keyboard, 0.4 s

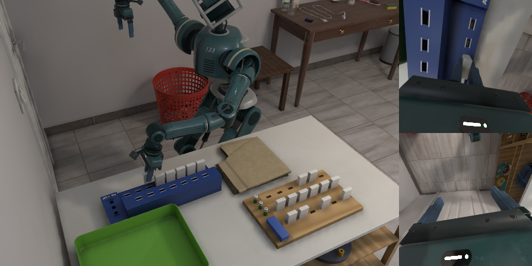R -360 724 1766, 0 100 0, 57 0 -82, 110. L -202 1048 1075, -20 97 -10, -45 0 89, 15. Base. Camera 1141, 0 61 79, 100 0 0

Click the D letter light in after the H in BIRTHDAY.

L> f11 x15
